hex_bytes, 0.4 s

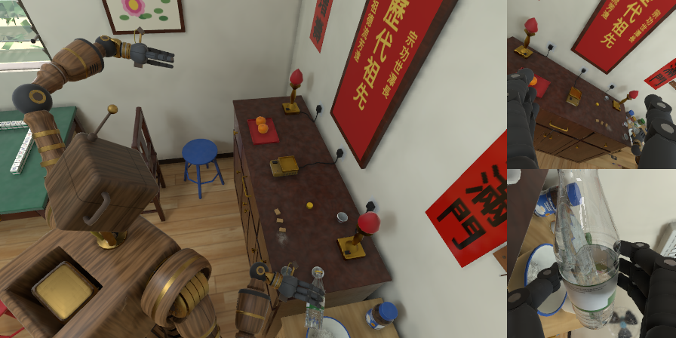R 291 1116 303, 92 13 -37, 6 -98 -20, 56, tips 0 -39 145, 23 34 146, 0 35 146, -23 35 146. L -308 605 1068, 96 24 11, 23 -52 -82, 126, tips 0 76 145, 23 -74 147, 0 -74 147, -23 -74 147. Camera 1191, 4 77 64, 100 -5 0

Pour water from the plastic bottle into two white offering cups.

8367BB88B7FE827805AC08008008008008008008008008008008008007F97FE7E28038027FF000800800800800800800800800800800800800
